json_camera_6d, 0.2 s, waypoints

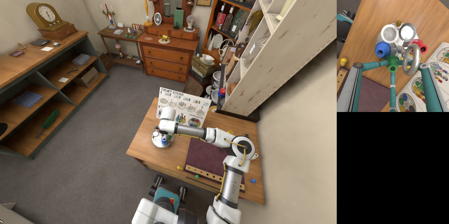R 6 172 860, 3 52 85, 28 -82 50, 34, tips 0 -23 199, 20 12 199, -21 12 200. Base. Camera 1726, 0 -55 -84
{"arm": {"position": [0.006, 0.172, 0.860], "rotation": [-0.959, -0.225, 0.170, 0.281, -0.821, 0.497], "gripper": 0.034, "thumb": [0.000, -0.023, 0.199], "index": [0.020, 0.012, 0.199], "middle": [-0.021, 0.012, 0.200]}, "base": [0.000, 0.000, 0.000]}

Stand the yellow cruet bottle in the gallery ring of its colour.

{"arm": {"position": [0.009, 0.162, 0.846], "rotation": [-0.959, -0.225, 0.170, 0.281, -0.821, 0.496], "gripper": 0.034, "thumb": [0.000, -0.023, 0.199], "index": [0.021, 0.012, 0.199], "middle": [-0.021, 0.012, 0.200]}, "base": [0.000, 0.000, 0.000]}
